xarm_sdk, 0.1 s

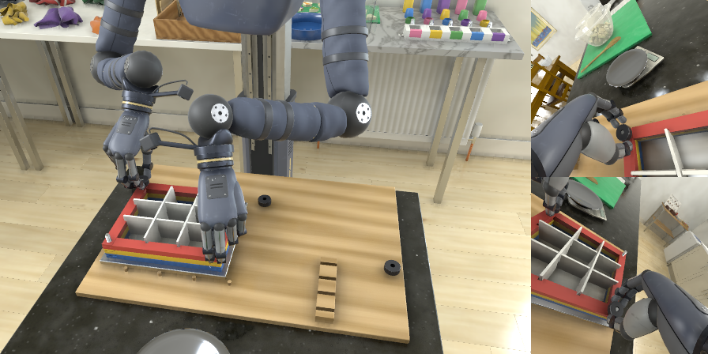R 444 -58 79, 0 2 -100, 100 3 0, 19, tips 18 30 124, 25 63 125, 6 63 125, -10 42 56, -22 42 51. L 558 174 80, 1 0 -100, -86 -51 0, 29, tips 16 -25 125, 24 -69 125, 6 -69 125, -10 -40 65, -22 -40 58. Base. Camera 994 453 635, -72 -30 -62, -37 93 -2
right.set_servo_cartesian([444.5, -57.7, 78.6, 179.9, -0.9, 91.9])
right.set_gripper_position(165)
right.move_thumb(17.8, 29.7, 124.3)
right.move_index(24.6, 63.4, 125.0)
right.move_middle(6.1, 63.4, 124.9)
right.move_ring(-9.6, 41.9, 56.5)
right.move_little(-21.7, 41.5, 50.9)
left.set_servo_cartesian([557.6, 173.5, 79.9, -179.7, -0.3, -59.1])
left.set_gripper_position(261)
left.move_thumb(15.8, -24.6, 124.9)
left.move_index(24.1, -69.2, 125.3)
left.move_middle(6.4, -69.0, 125.1)
left.move_ring(-9.9, -40.2, 65.5)
left.move_little(-21.6, -39.7, 58.3)
base.move(0.0, 0.0, 0.0)

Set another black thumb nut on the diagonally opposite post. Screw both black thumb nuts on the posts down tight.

right.set_servo_cartesian([448.4, -61.6, 79.5, 179.7, -0.5, 80.9])
right.set_gripper_position(37)
right.move_thumb(16.6, 57.2, 113.3)
right.move_index(21.8, 49.4, 120.3)
right.move_middle(5.3, 51.5, 119.9)
right.move_ring(-10.6, 42.7, 55.6)
right.move_little(-21.1, 40.8, 51.6)
left.set_servo_cartesian([558.4, 172.0, 79.1, -179.8, 0.1, -59.2])
left.set_gripper_position(259)
left.move_thumb(15.7, -24.7, 124.9)
left.move_index(24.1, -69.3, 125.3)
left.move_middle(6.4, -69.1, 125.0)
left.move_ring(-9.9, -40.2, 65.8)
left.move_little(-21.6, -39.7, 59.3)
